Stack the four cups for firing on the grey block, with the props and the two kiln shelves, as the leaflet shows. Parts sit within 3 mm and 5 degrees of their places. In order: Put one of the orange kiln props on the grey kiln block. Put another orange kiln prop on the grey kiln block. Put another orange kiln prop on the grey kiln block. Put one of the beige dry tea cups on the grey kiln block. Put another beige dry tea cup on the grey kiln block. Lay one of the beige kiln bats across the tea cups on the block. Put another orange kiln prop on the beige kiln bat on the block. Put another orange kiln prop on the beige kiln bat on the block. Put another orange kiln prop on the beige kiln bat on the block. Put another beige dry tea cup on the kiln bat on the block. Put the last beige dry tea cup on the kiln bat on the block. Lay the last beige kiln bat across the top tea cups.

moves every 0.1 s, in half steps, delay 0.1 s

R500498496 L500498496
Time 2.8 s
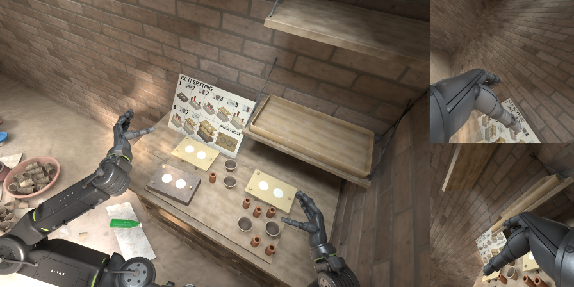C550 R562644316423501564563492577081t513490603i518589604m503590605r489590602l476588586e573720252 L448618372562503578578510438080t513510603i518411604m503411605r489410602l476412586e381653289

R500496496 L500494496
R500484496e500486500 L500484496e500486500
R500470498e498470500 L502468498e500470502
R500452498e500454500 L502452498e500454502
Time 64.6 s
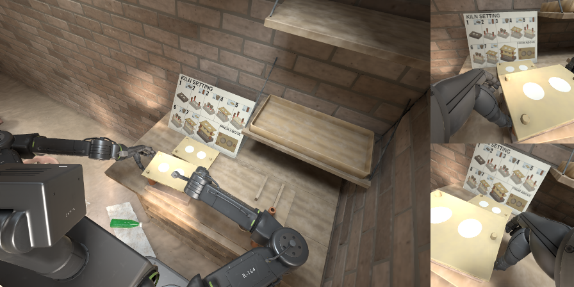C550 R487687361466593513547504588068t501502604i510584604m501580605r490578602l477579590e550648287 L441687380556579477469494405068t501499603i510416603m502418605r489421602l477424591e334642357

R486512500500496502500 L516514492498508498500
R486518500 L516520492
R486520500 L516520490
R486518500502496502500 L514518488
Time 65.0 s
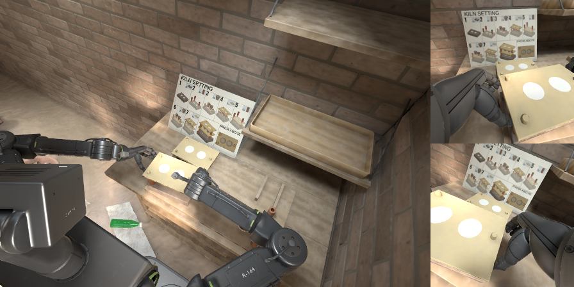C550 R487690361466593513547505588068t501502604i510584604m501580605r490578602l477579590e550649287 L441690381556579475468493405068t501499603i510416603m502418605r489421602l477424591e335643358

R486514500 L514514488
L514510488
R486504500
hold
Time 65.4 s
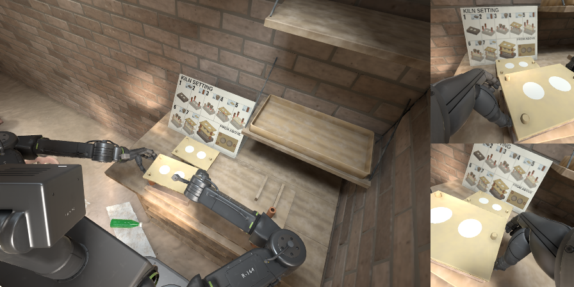C550 R487692361466593514547504588068t501502604i510584604m501580605r490578602l477579590e550651286 L441693381556579475468493406069t502499603i511416603m502418605r489421602l477424591e335643358

hold
R490504500 L510502492
R494504498 L506504494502506496500
R498506496502494500500 L502506496
R500506496 L500506496
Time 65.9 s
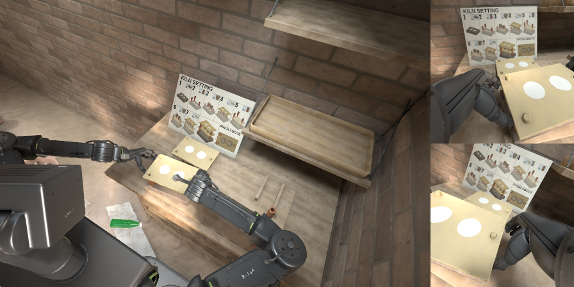C550 R487692361466593514547504588068t503502604i512584604m502580605r490578602l477579590e550651286 L441693381556579475467494406069t504499604i512417604m502419605r489421602l477424591e335643358

R502506496 L498506498502504498500
R504506496502496502500 L498504498
R504506496 L498504498
R504506496502498500500i502496501l501498501 L496504498t503498500i502504501
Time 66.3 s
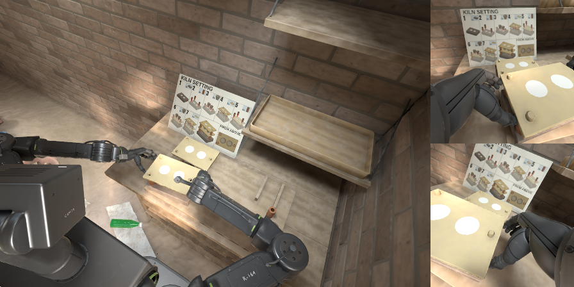C550 R488693360466593514545503589067t508501605i515583605m503579605r490578602l477579590e551651284 L440694382556579475466495406068t510500605i516418604m503420605r489421602l477424591e334643357

R506504496t504500500i502498501m500501500r500501500l501499501 L494504500502502500500t502499500i501503501r500499500l499496499
R506502496t503497500i501500501m500503500r500503500l500502499 L494502500t502503500i501500501m500498500r500497500l499494498
R508500494t502495500i501502500m500504500r500505500l499505498 L492500502t501505500i501497500m500497500r500495500l499494497
R510498494t501495500 L490496502t501505500
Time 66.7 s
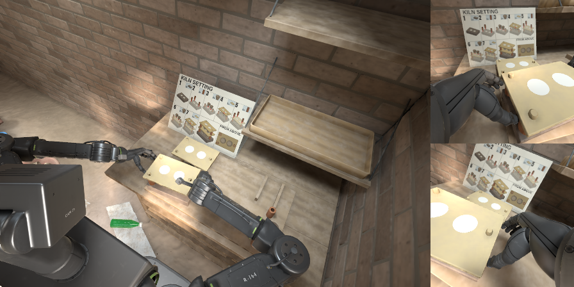C550 R490693360466593514545502589071t512499605i517582606m503582605r490581602l477579590e552652282 L438694382556579475465496407071t512502605i518419606m503419605r489419603l477419589e333643356

R512494494 L488494502i500498500
R514490492l500502499 L484492504
R520476486 L468492513498498500500
R527460479500502500500e515466472 L451492525496496502500
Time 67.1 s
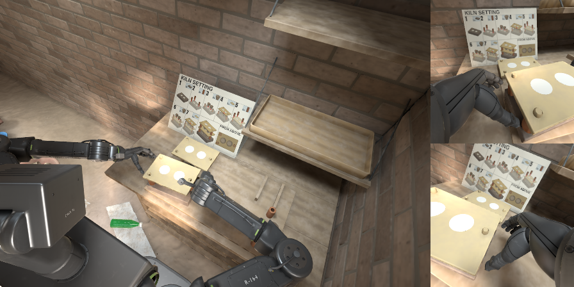C550 R492692359466593514545502589075t512496605i518583605m503583605r490583602l476583588e553650280 L435693384556579475465496406075t513505605i518417605m503417605r489416603l477419590e331642353

R537440473498504500500e519458462 L443492529496494502500
R543428469e519456454 L447492527498494502500
R541434471498504500500e517462454 L466496517
R533450477 L484498506500498502500
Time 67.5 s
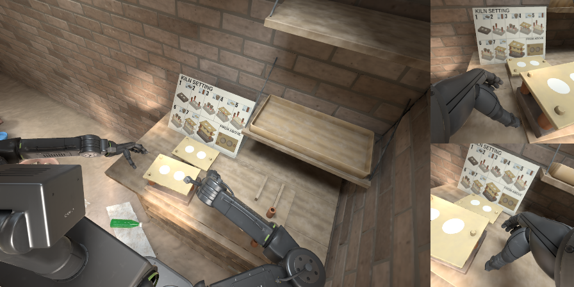C550 R498682355466593515546503589075t512496605i518583605m503583605r490583602l477583588e556645274 L427692388556579476468494405075t513505605i518417605m503417605r489416603l477419590e327641348

R520470486498502500500
hold
hold
L500498498
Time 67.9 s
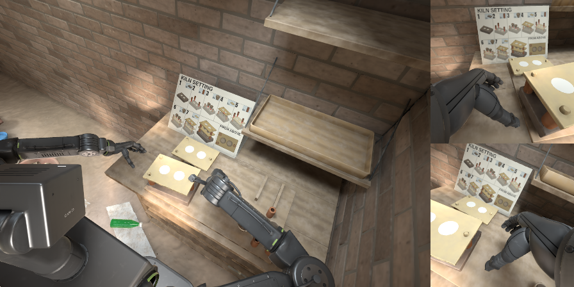C550 R502677352466593514547504588075t512496605i518583605m503583605r490583602l477583588e557641269 L426693389556579476468493405075t513505605i518417605m503417605r489416603l477419590e326640347

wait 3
R502500498 L502498498
R502500496
L502500498
hold
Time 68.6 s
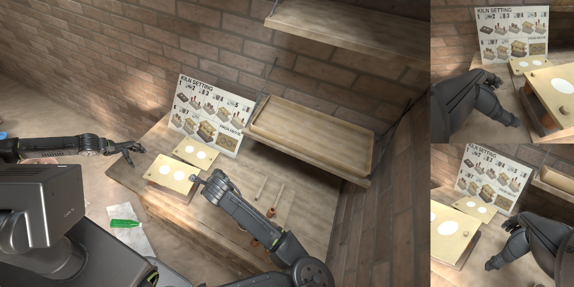C550 R502677352466593514547504588075t512496605i518583605m503583605r490583602l477583588e557641269 L426692389556579476468493405075t513505605i518417605m503417605r489416603l477419590e326640347

hold
hold
hold
B498505500
B496510500
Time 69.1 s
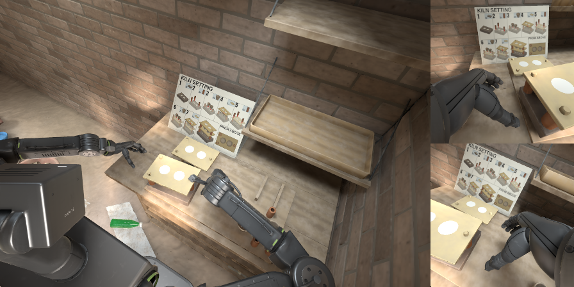C550 R502677352466593514547504588075t512496605i518583605m503583605r490583602l477583588e557641269 L426693389556579476468493405075t513505605i518417605m503417605r489416603l477419590e326640348

L496498498 B496510500
hold
hold
B500501500
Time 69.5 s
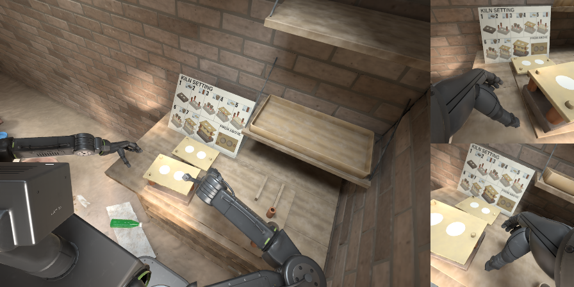C550 R497677353467593514547504588075t512496605i518583605m503583605r490583602l477583588e554641270 L421693390556579476468493405075t513505605i518417605m503417605r489416603l477419590e323640348

B499502500
R498498498 B498504500
B498505500
B498506500
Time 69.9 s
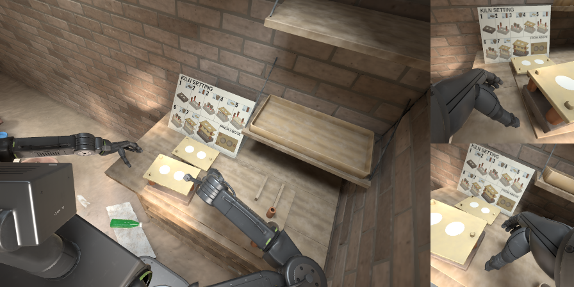C550 R497677353466593514547504588075t512496605i518583605m503583605r490583602l477583588e553641270 L421692389556579476468493405075t513505605i518417605m503417605r489416603l477419590e322640348

B498506500
B497507500
B497508500
B497508500
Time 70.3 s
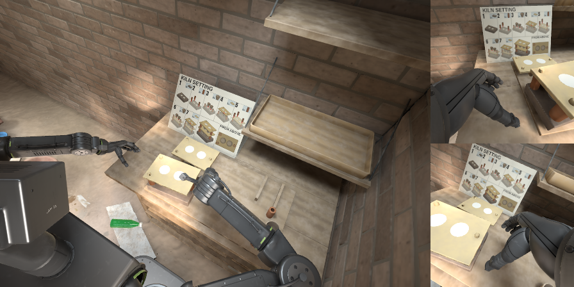C550 R494677353466593514547504588075t512496605i518583605m503583605r490583602l477583588e550641270 L418693390556579476468493405075t513505605i518417605m503417605r489416603l477419590e319640349

B496508500
B496509500
B496510500
B496510500
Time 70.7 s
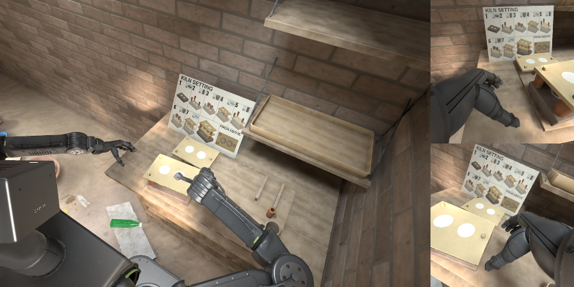C550 R490677354466593514547504588075t512496605i518583605m503583605r490583602l477583588e546641270 L414692390556579476468493405075t513505605i518417605m503417605r489416603l477419590e315640349

B496510500
B496510500
B496510499
B496510499
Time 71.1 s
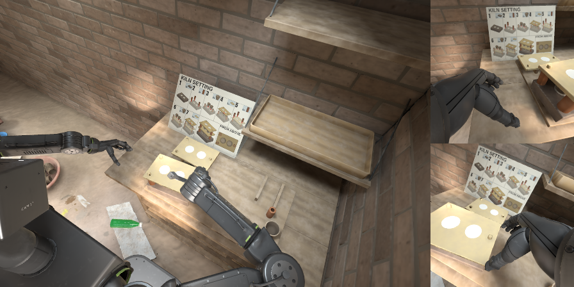C550 R485677354466593514547504588075t512496605i518583605m503583605r490583602l477583588e541641271 L409693391556579476468493405075t513505605i518417605m503417605r489416603l477419590e310640350

B497510500
B497509500
B496509500
B496508500
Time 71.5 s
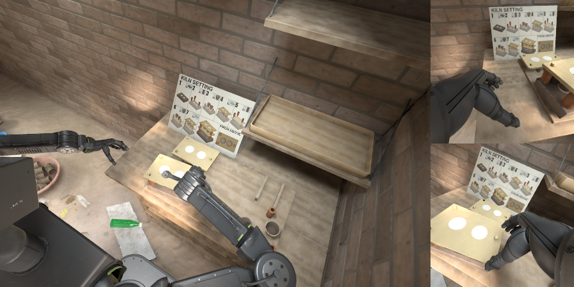C550 R481677355466593514548504588075t512496605i518583605m503583605r490583602l477583588e537641272 L405693392556579476468493405075t513505605i518417605m503417605r489416603l477419590e306640351

L500498496 B497508500
B497507500
B498507500
B498506500
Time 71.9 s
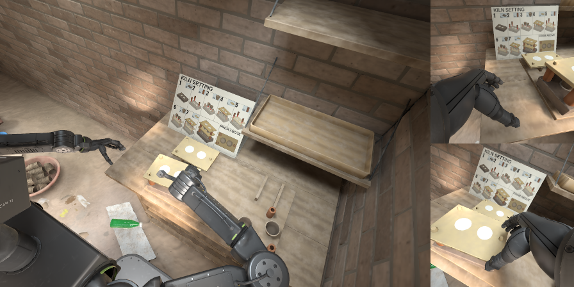C550 R478677355466593514548504588075t512496605i518583605m503583605r490583602l477583588e533641272 L402693392556579476468493405075t513505605i518417605m503417605r489416603l477419590e302640351

B498505500
B498503500
B499503500
hold
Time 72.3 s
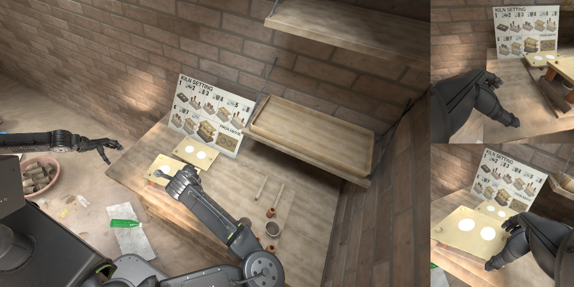C550 R475677356466593514548504588075t512496605i518583605m503583605r490583602l477583588e531641272 L399693392556579476468493405075t513505605i518417605m503417605r489416603l477419590e300640351

hold
hold
hold
B499501500
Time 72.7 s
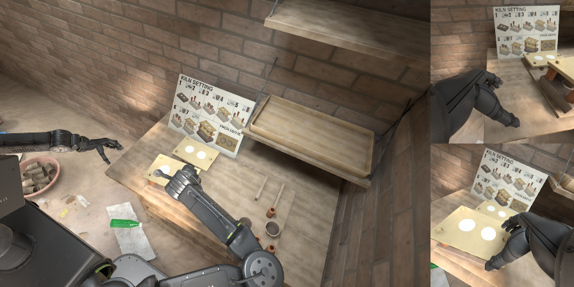C550 R475677356466593514548504588075t512496605i518583605m503583605r490583602l477583588e530641272 L399693393556579476468493405075t513505605i518417605m503417605r489416603l477419590e300640351

hold
B499502500
hold
B499502500
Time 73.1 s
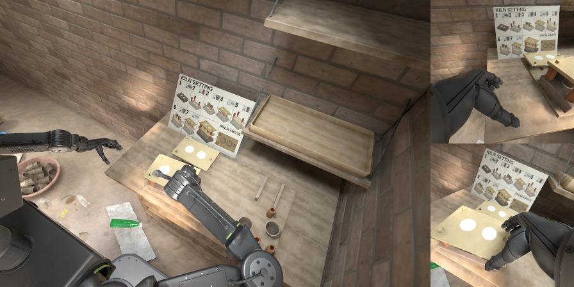C550 R475677356466593514548504588075t512496605i518583605m503583605r490583602l477583588e530641272 L399693392556579476468493405075t513505605i518417605m503417605r489416603l477419590e299640351

B499503500
B499503500
B499503500
B499503500
